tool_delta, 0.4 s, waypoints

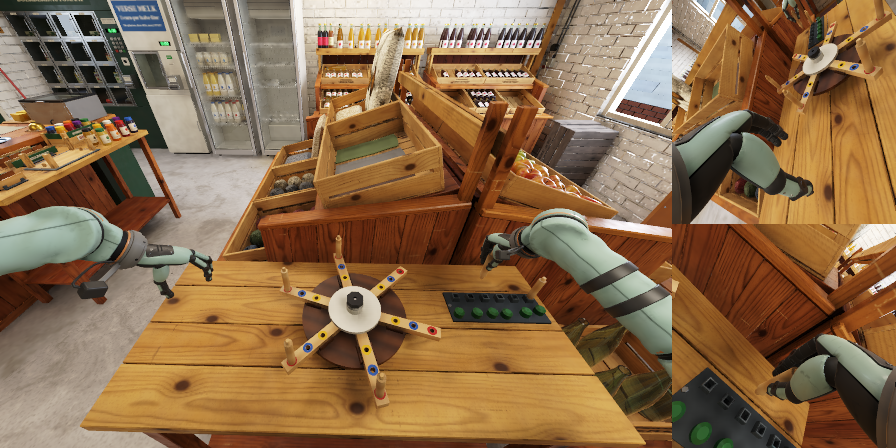R 379 455 430, 1 100 0, 1 0 100, 8, tips 13 29 105, 17 50 106, 2 49 106. L -298 401 323, 0 100 0, -78 0 -62, 58, tips 13 -3 105, 18 -75 105, 3 -75 105. Base. Head 1 32. Camera 1413, 0 61 79, 100 0 0

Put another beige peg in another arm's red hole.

R661522485500501500492t500514495i500491497m501493497 L500500500500500500501t500500500i500500500m500500501 B500500500
